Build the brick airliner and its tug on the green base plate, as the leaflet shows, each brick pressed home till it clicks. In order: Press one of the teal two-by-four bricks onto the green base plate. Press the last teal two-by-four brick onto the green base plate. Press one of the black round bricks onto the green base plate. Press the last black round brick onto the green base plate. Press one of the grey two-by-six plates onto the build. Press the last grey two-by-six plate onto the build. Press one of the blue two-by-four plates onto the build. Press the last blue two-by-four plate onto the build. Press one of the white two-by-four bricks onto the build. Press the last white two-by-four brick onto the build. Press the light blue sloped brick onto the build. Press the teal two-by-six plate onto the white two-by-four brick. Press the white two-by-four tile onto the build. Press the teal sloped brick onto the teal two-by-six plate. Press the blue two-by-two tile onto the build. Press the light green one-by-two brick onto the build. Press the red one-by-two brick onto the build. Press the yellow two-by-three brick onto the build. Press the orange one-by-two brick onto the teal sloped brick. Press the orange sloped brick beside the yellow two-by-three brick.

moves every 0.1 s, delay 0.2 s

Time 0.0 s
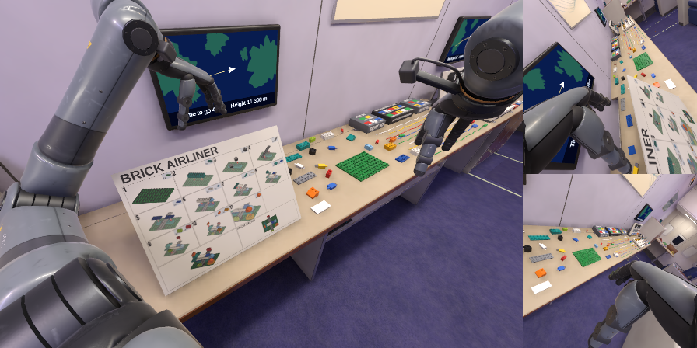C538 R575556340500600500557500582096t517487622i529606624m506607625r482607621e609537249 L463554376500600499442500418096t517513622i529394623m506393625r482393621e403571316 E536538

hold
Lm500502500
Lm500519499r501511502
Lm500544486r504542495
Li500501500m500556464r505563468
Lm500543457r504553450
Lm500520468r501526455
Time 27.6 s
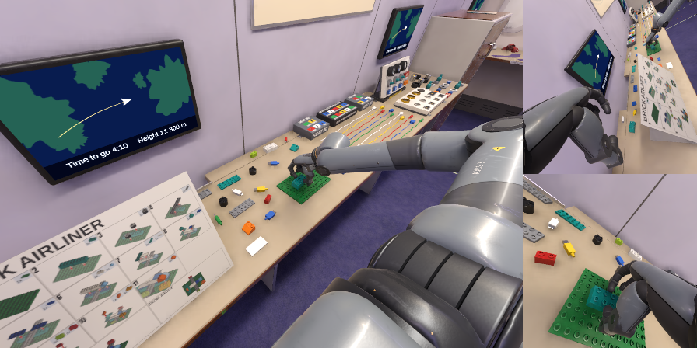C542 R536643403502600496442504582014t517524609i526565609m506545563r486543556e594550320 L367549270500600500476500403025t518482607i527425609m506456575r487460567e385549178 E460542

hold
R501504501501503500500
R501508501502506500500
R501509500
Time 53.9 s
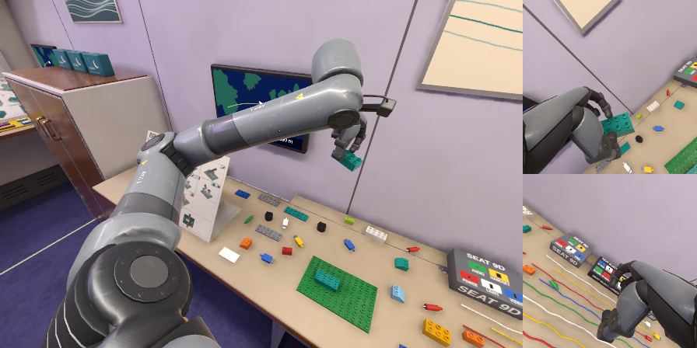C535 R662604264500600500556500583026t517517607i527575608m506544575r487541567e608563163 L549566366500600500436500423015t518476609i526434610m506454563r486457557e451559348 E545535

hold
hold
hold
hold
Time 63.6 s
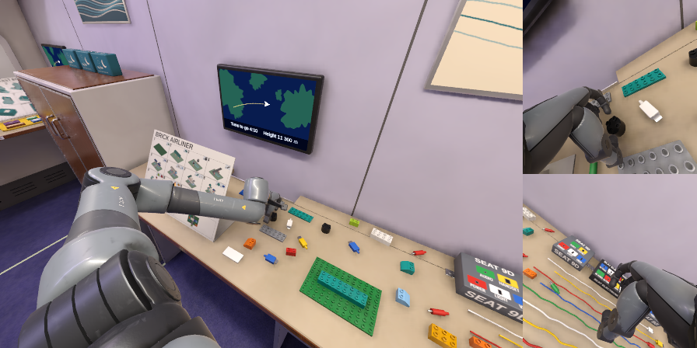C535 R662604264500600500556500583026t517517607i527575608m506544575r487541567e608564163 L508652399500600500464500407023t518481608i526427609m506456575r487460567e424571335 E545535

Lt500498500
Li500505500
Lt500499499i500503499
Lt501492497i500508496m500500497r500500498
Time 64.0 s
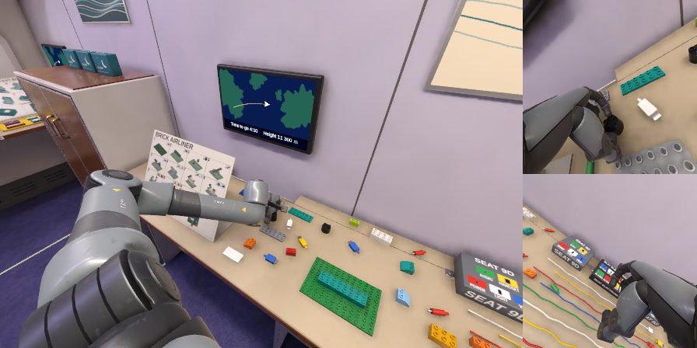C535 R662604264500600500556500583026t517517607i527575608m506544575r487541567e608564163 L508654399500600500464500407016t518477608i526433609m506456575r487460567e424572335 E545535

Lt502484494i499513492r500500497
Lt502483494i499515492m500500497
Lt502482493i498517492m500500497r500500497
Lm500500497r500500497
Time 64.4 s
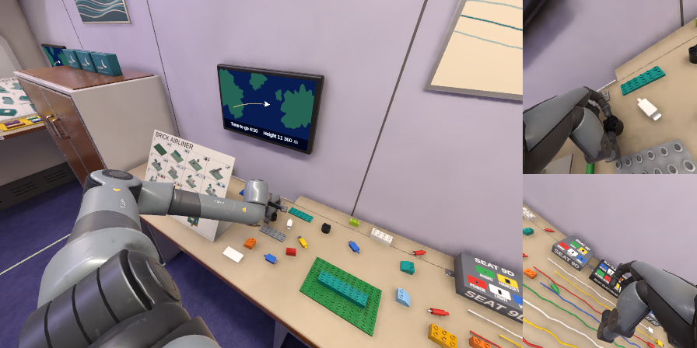C535 R662604264500600500556500583026t517517607i527575608m506544575r487541567e608564163 L508654399500600500464500407014t517476607i526434608m506456572r487460564e424572335 E545535

Lm500500497
Lt504482493m500500497r500500497
L499499500
L500498500m500500497r500500497
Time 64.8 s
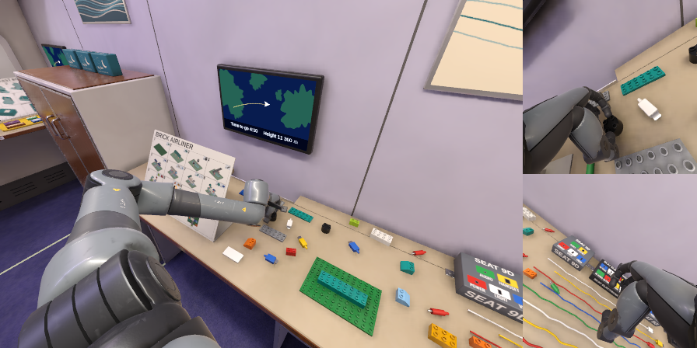C535 R662604264500600500556500583026t517517607i527575608m506544575r487541567e608564163 L508654399500600500464500407013t515475608i526434609m506456569r487460561e424572335 E545535

L500497500
L500496500m500500497r500499498
L500495499
L501488498e498487501
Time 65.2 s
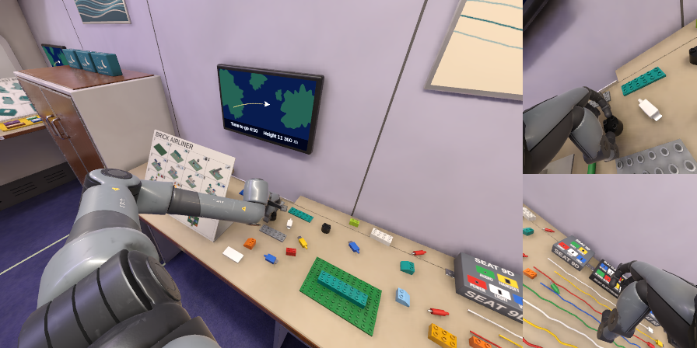C535 R662604264500600500556500583026t517517607i527575608m506544575r487541567e608564163 L507653399500600500464500407013t515475608i526434609m506456566r487460558e424571335 E545535

L504481495500502500500t505482493m500499499r500499499
L516479482500511500500
L528483468499522500500
L532491463499528500500
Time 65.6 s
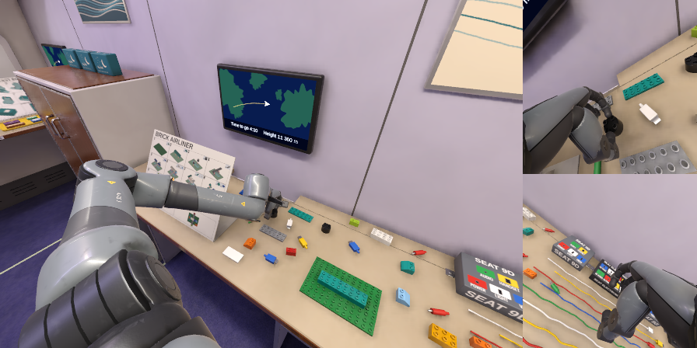C535 R662604264500600500556500583026t517517607i527575608m506544575r487541567e608563163 L509646397500600500461500408013t515475608i526434609m506456564r487458557e424567335 E545535

L532497465499530500500
L530500468499531501500
L527501470499532501500
L526500471498532500500
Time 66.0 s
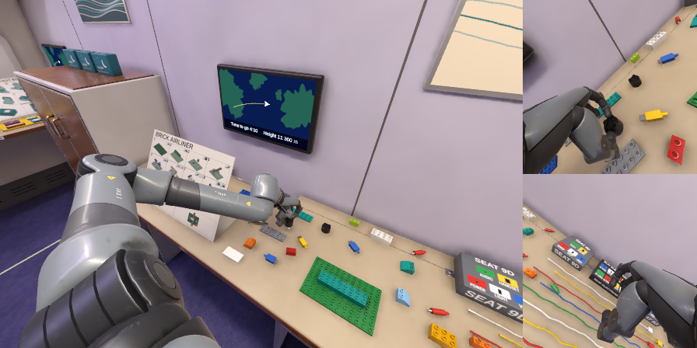C535 R662604264500600500556500583026t517517607i527575608m506544575r487541567e608563163 L523643382499600499427499432014t516475608i526434609m506455564r487458557e424564336 E545535

L525500472499532500500
L525500472499531501500
L525500472499531501500
L526500471499532501500
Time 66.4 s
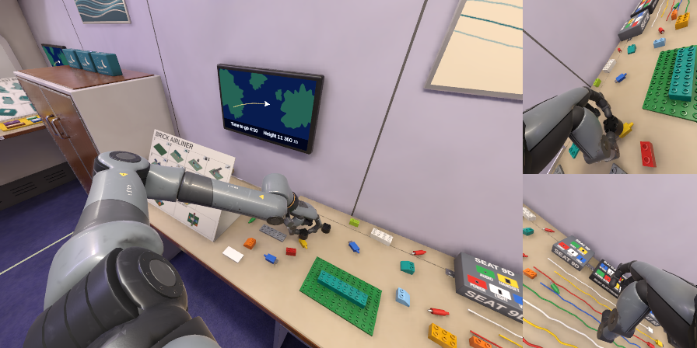C535 R662604264500600500556500583026t517517607i527575608m506544575r487541567e608563163 L534643369498600498404498473014t516475608i526434609m506455564r487458557e430564340 E545535

L526501470500532501500
L528501468500532501500
L530501466500531501500e537514509
L533502463500529501500t506482492r500499500
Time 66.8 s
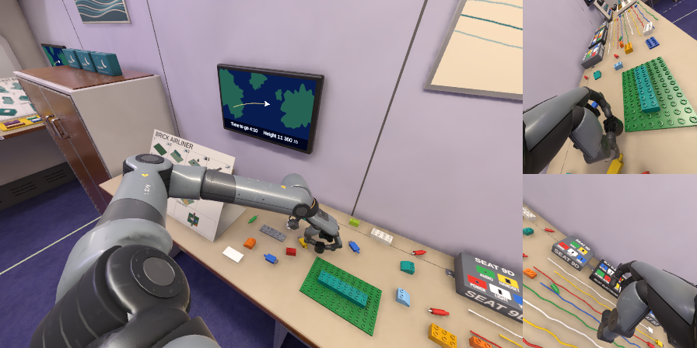C535 R662604264500600500556500583026t517517607i527575608m506544575r487541567e608563163 L546644357496600499402496520014t516475608i526434609m506455564r487458557e440568344 E545535

L532504464500525501500
L523507474500515501500
L512509487500506500500
L504507495
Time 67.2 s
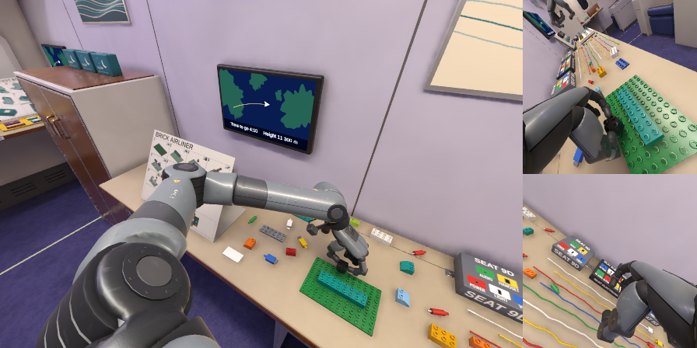C535 R662605264500600500556500583026t517517607i527575608m506544575r487541567e608564163 L560645341494600501418495557014t517475608i526434609m506455564r486457557e456575347 E545535

R499499501 L500503500
L499500501
hold
R500500499 L500500500
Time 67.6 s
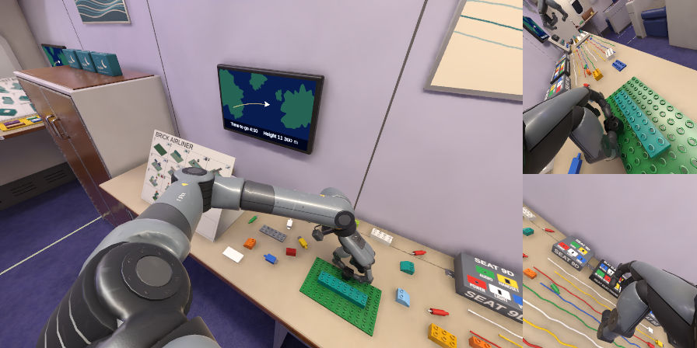C535 R662604264500600500556500583026t517517607i527575608m506544575r487541567e608564163 L562648339494600501420495559014t518475608i526434609m506455564r486457557e461578347 E545535

R500499499 L501503503500499499500
L501507505
L501508504500499499500
L501506501
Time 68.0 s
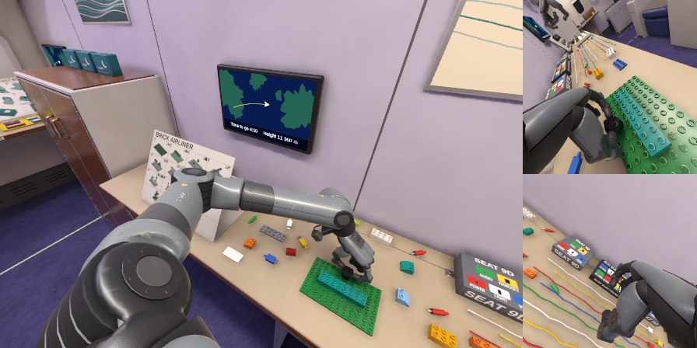C535 R662604264500600500556500583026t517517607i527575608m506544575r487541567e608564163 L562649340495600501419495558014t518475608i526434609m506455564r486457557e460578347 E545535

L501503500
L501501500
hold
L498501501
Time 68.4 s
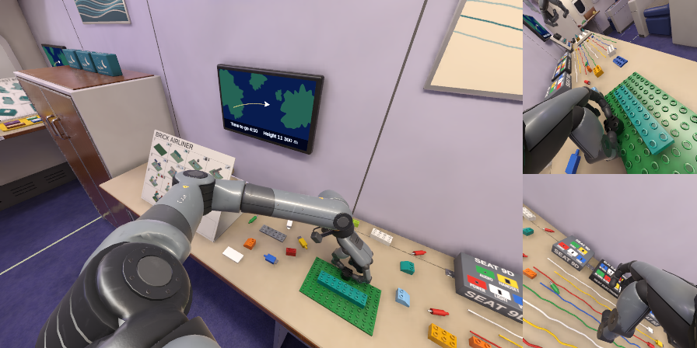C535 R662604264500600500556500583026t517517607i527575608m506544575r487541567e608564163 L562651341496600501419496558014t518475608i526434609m506455564r486457557e461580347 E545535

L497501500
L498501498
L500501497
L502501498
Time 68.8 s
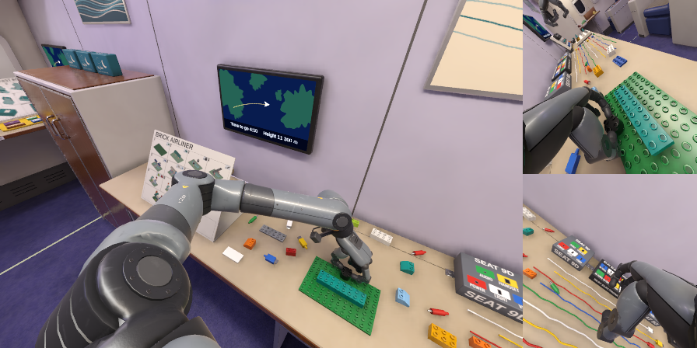C535 R662604264500600500556500583026t517517607i527575608m506544575r487541567e608564163 L562651341496600501419496558014t518475608i526434609m506455564r486457557e460580346 E545535

L501502500
L500504501
L500507501
L499509501
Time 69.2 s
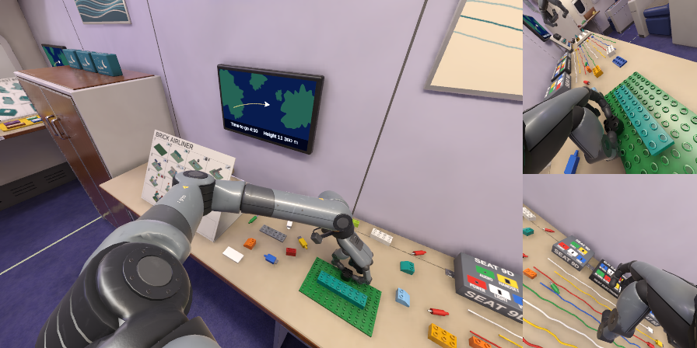C535 R662604264500600500556500583026t517517607i527575608m506544575r487541567e608564163 L562651341496600501419496558014t518475608i526434609m506455564r486457557e461580347 E545535

L499510501
L499510501
hold
hold
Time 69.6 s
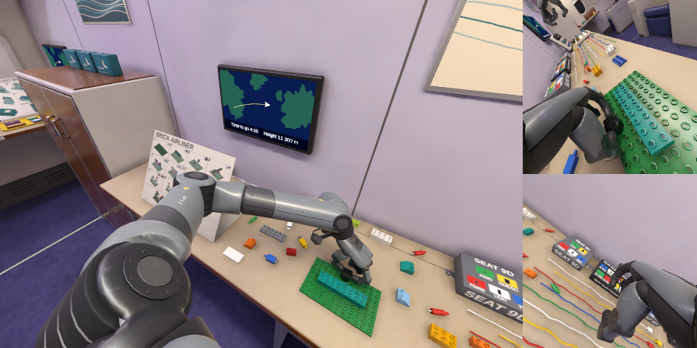C535 R662604264500600500556500583026t517517607i527575608m506544575r487541567e608564163 L563652341496600501419496558014t518475608i526434609m506455564r486457557e461581347 E545535

L499506501t502486495i499514494
L499503501t501495499i500505499
L499501501t500501500i500500501
Lt500502500i500499500
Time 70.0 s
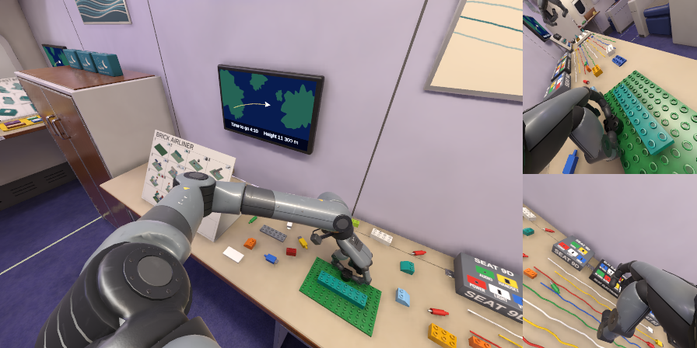C535 R662604264500600500556500583026t517517607i527575608m506544575r487541567e608564163 L562652341496600501419496558014t518475608i526434608m506455564r486457557e461581347 E545535

L500500501t500503500i500498500
L500498501t500503500i500498499
R500500501 L500491501t500506501i501494500m500500502r500501501
L499483504500499500500t500505500i501493500m500501506r500501505
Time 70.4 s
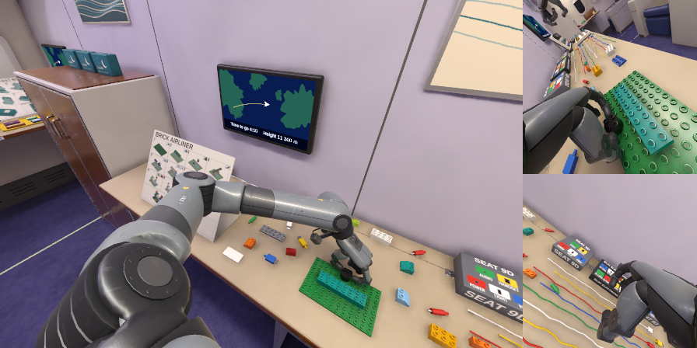C535 R662604264500600500556500583026t517517607i527575608m506544575r487541567e608564163 L562652341496600501419496558018t518478608i526432609m506455564r486457557e461580346 E545535

L497479519500494499500t500503500m500500506r500503507e494486504
L496479537500488499500m500500506r500502507
L495485549499482499500m500500506r500501505
L495492554499478498500r500500503
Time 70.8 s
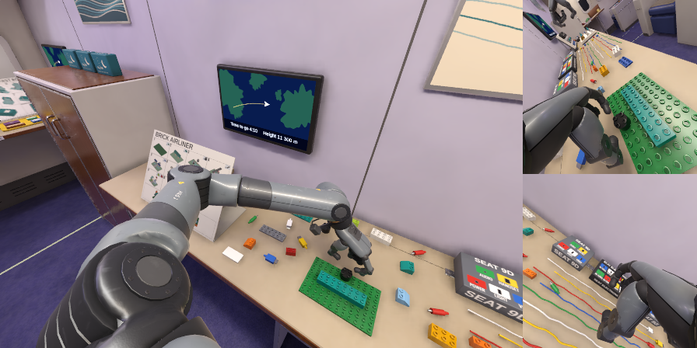C535 R662604264500600500556500583026t517517607i527575608m506544575r487541567e608564163 L561645347496600501415496553026t518483608i527425609m506456569r487459562e459577347 E545535

L494496555500476498500r500500502
R500500499 L495497554501477498500
L496498551501480499500m500500501
L496499546501484499500
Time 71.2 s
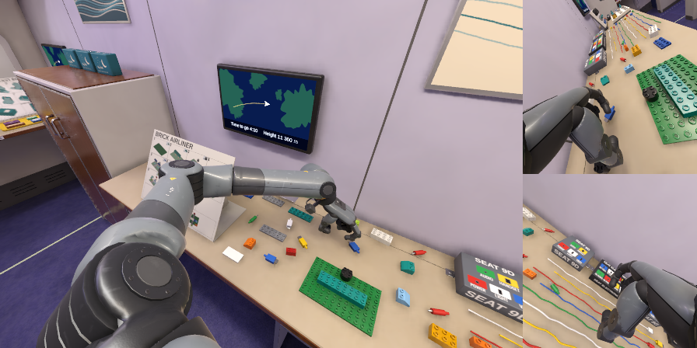C535 R662604264500600500556500583026t517517607i527575608m506544575r487541567e608564163 L559641370499600499403499522026t518483608i527425609m506456574r487460566e455573347 E545535

L497502532501490499500
L499505517
L500504507
hold
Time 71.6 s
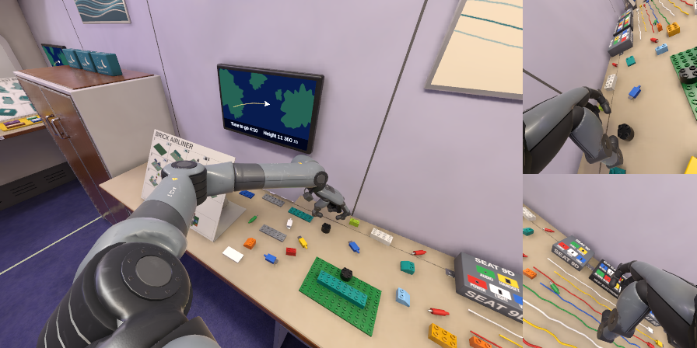C535 R662604264500600500556500583026t517517607i527575608m506544575r487541567e608563163 L557642387500600499400500502026t518483608i527425609m506456575r487460566e457574347 E545535

hold
L499512495500504500500e503502500
L499524492500507500500
L499527494500505500500
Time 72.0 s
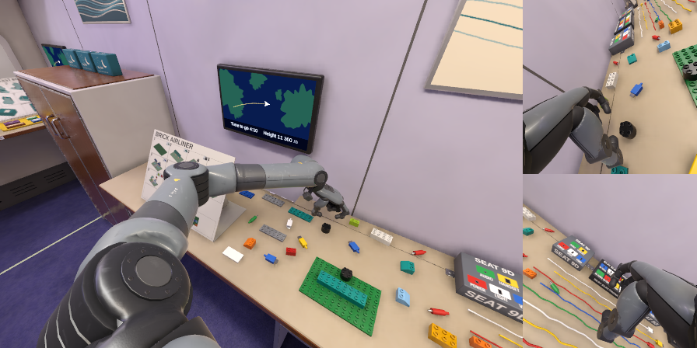C535 R662604264500600500556500583026t517517607i527575608m506544575r487541567e608563163 L557643388500600500400500503026t518483608i527425609m506456575r487460566e458575348 E545535

L500523498t500497499i500503500
L500516500t500495499i500505500
L500510500t500495500
L500505500i500505500
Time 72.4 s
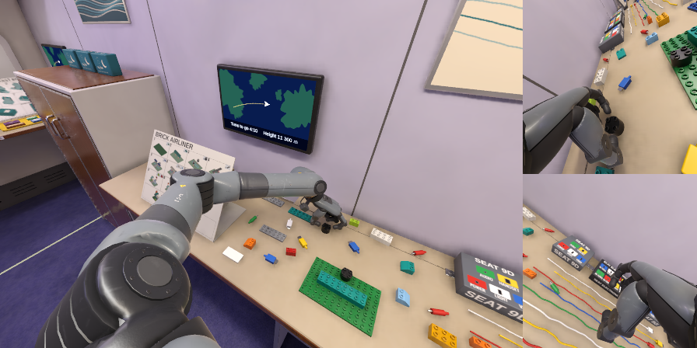C535 R662604264500600500556500583026t517517607i527575608m506544575r487541567e608563163 L557654385500600500400500509024t518482607i526426609m506456575r487460566e460579347 E545535

Li500505500
Lt500498500i500505500
Li500505500
Lt500498499i500503499
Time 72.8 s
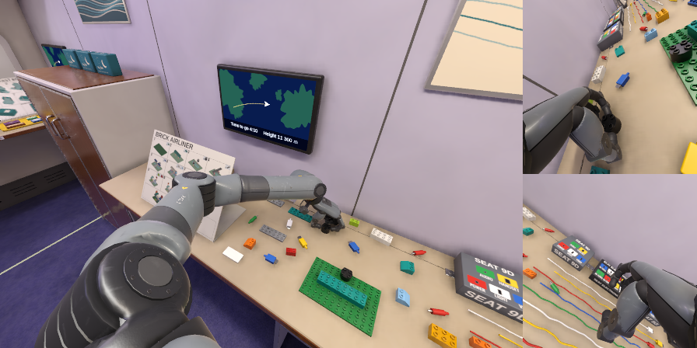C535 R662604264500600500556500583026t517517607i527575608m506544575r487541567e608564163 L557656386500600500400500509017t518478608i526432609m506456575r487460566e461580346 E545535

Lt500491497i499508496m500500497r500500498
Lt501484494i499514492r500500497
Lt502484494i499515492m500500497
Lt503482494i499517492m500500497r500500497
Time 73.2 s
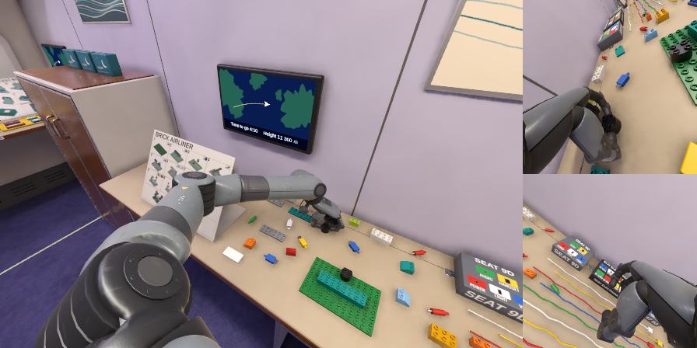C535 R662604264500600500556500583026t517517607i527575608m506544575r487541567e608564163 L557656386500600500400500509014t517476607i526434608m506456574r487460566e461580346 E545535

Lm500500497r500500497
L500498500m500500497
L500491500i499518491m500500497r500500497
L499481497
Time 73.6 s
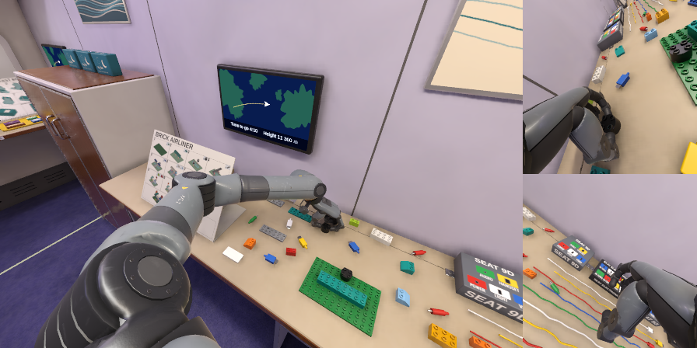C535 R662604264500600500556500583026t517517607i527575608m506544575r487541567e608564163 L557655386500600500400500509013t515475608i526434609m506456570r487460562e461580346 E545535

L497472485m500500497r500499497
L495469472
L493477458500499500500t505482493m500500497r500499498
L492488448e474483498
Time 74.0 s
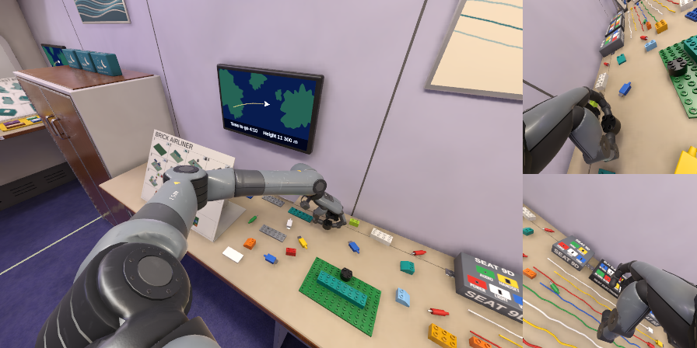C535 R662604264500600500556500583026t517517607i527575608m506544575r487541567e608563163 L556646381500600500400500509013t515475608i526434609m506456566r487459559e457577347 E545535

L491497444499499501500e476488496
L492499445499498501500m500499499r500499499
L492501444
L492501444499499500500
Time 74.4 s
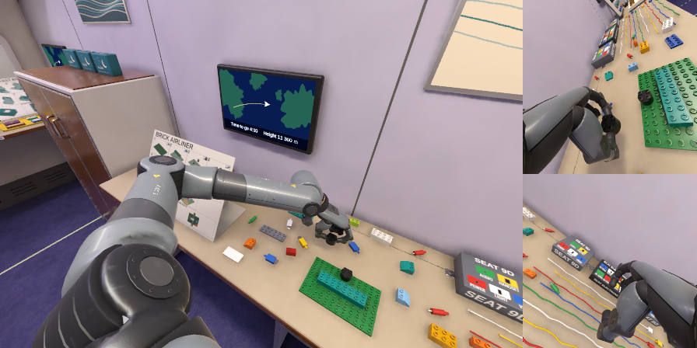C535 R662604264500600500556500583026t517517607i527575608m506544575r487541567e608564163 L553641359499600500400499507013t515475608i526434609m506456564r487459557e446570346 E545535

L491502444499498500500
L492504446
L496510454499499500500
L499516463
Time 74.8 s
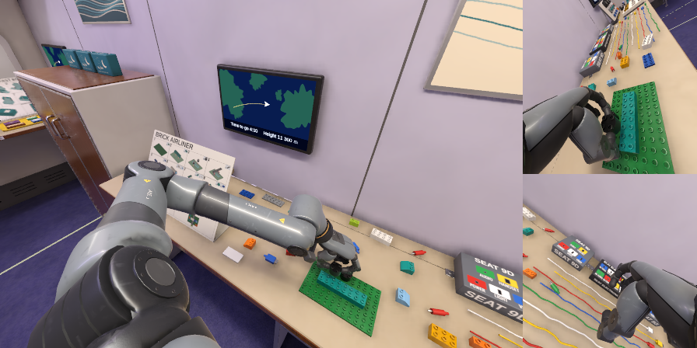C535 R662604264500600500556500583026t517517607i527575608m506544575r487541567e608564163 L550642335499600500400499504014t515475608i526434609m506455564r486458557e439572343 E545535

L497519477
L495517489
L496510496
hold
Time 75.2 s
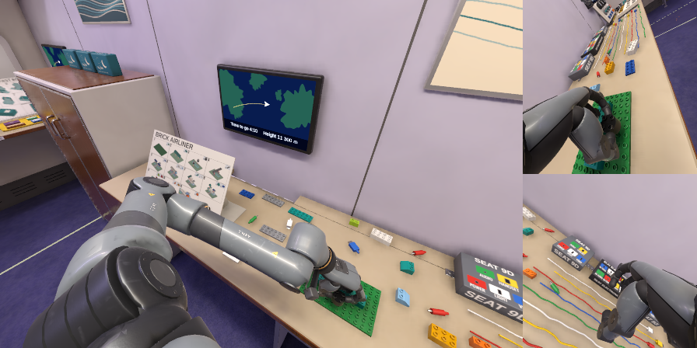C535 R662604264500600500556500583026t517517607i527575608m506544575r487541567e608564163 L548648321499600499400499504014t515475608i526434609m506455564r486458557e438580340 E545535

Lt506482493
hold
hold
hold
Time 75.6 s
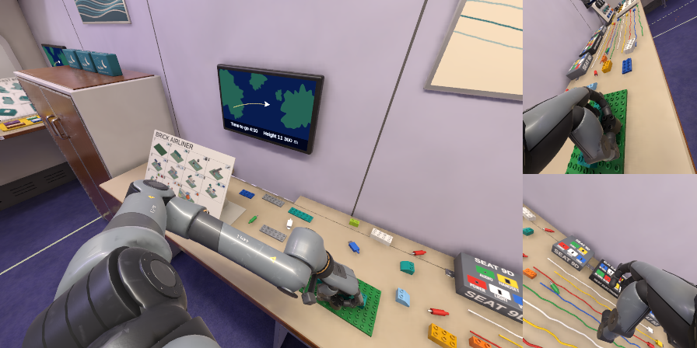C535 R662604264500600500556500583026t517517607i527575608m506544575r487541567e608564163 L548650320499600499400499504014t516475608i526434609m506455564r486458557e437582340 E545535

hold
L499500501
hold
hold
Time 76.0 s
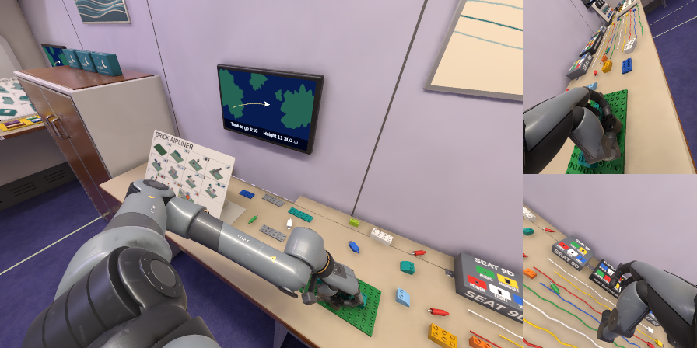C535 R662604264500600500556500583026t517517607i527575608m506544575r487541567e608564163 L548650321499600499400499504014t517475608i526434609m506455564r486458557e438582340 E545535

hold
L500503501500502501500
L500506501499503501500
L500507501
L500506500
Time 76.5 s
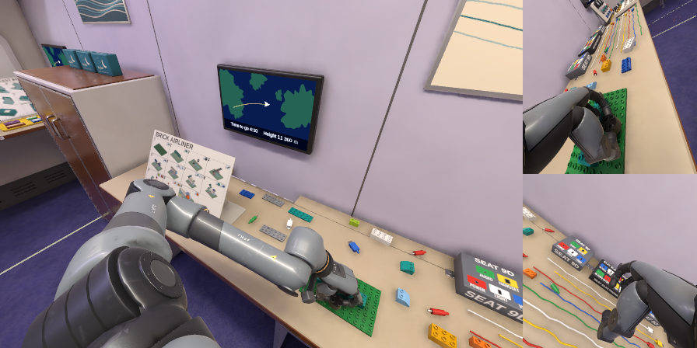C535 R662604264500600500556500583026t517517607i527575608m506544575r487541567e608564163 L547651321498600499400499506014t517475608i526434609m506455564r486458557e438581340 E545535

L499503499
L499501498
L500501499
L502501500
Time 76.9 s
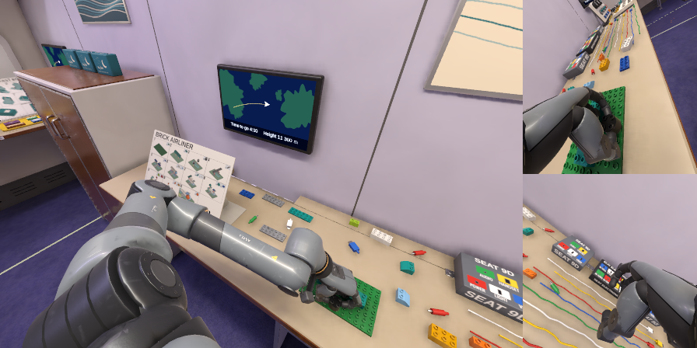C535 R662604264500600500556500583026t517517607i527575608m506544575r487541567e608564163 L547653321499600498400499507014t517475608i526434609m506455564r486458557e438582340 E545535

L502501502
L500501503
L498501502
L497501500
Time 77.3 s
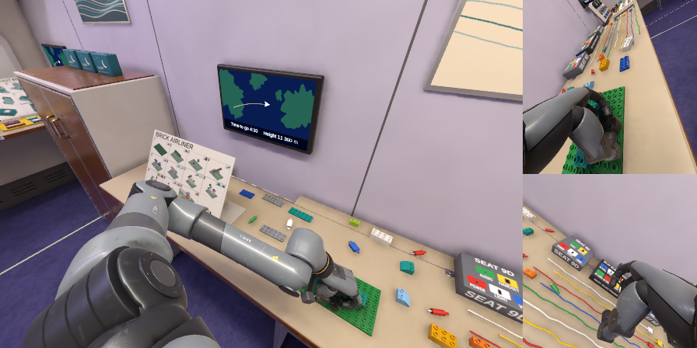C535 R662604264500600500556500583026t517517607i527575608m506544575r487541567e608564163 L548653321499600498400499507014t517475608i526434609m506455564r486458557e439582340 E545535

L499503499
L501505499
L501507499
L501509499
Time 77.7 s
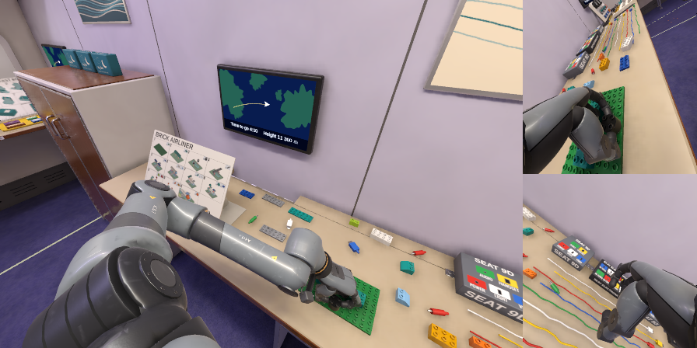C535 R662604264500600500556500583026t517517607i527575608m506544575r487541567e608564163 L547653321499600498400499507014t517475608i526434609m506455564r486458557e438582340 E545535

L501510499
L500510499
Lt502482493
hold
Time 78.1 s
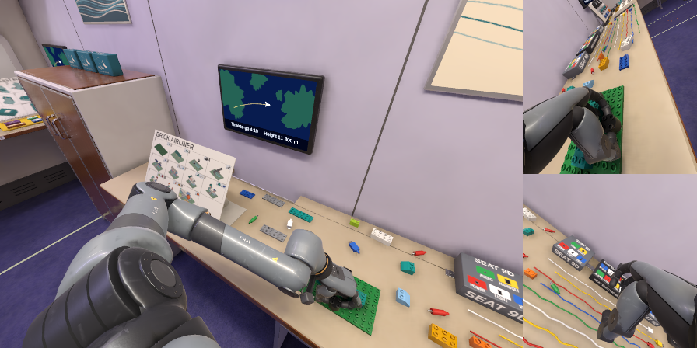C535 R662604264500600500556500583026t517517607i527575608m506544575r487541567e608564163 L548654322499600498400499507014t517476608i526434608m506455564r486458557e439583340 E545535

hold
L500506500t501491497i499509496
L500502500t501500500i500501500
L500501499t500501500i500499500
L500499499500501500500t500502500i500498500
